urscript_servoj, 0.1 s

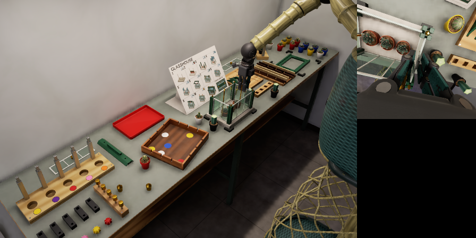R joints 115 33 40 106 -76 -52 60, 714 -177 150, 0 0 -100, -2 -100 0, 17. Torso joints 807. Base. Camera -72 1218 1134, 54 -57 -62, -73 -69 0
servoj([2.0120, 0.5808, 0.7041, 1.8583, -1.3233, -0.9074, 1.0422])
rq_move(216)
set_torso([0.807])
set_base([0.000, 0.000, 0.0000])

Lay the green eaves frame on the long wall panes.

servoj([2.0194, 0.5822, 0.7049, 1.8615, -1.3180, -0.9117, 1.0404])
set_base([0.000, 0.000, -0.0002])
